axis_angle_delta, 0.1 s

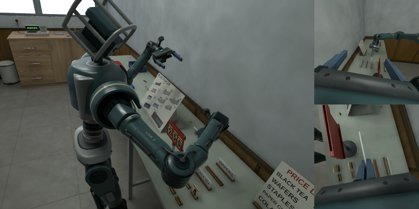R 458 -271 1048, 18 46 -87, 98 -1 19, 3. L 443 97 1312, 19 -96 -18, -96 -15 -25, 110. Base. Camera -94 -852 1658, 38 78 -50, 91 -40 7

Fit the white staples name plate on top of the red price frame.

right position: -2.7 3.0 3.2; rotation: 0.25 -0.97 0.00 3.0; gripper: 0.0
left position: 0.0 0.0 0.0
base: 0.0 0.0 0.0
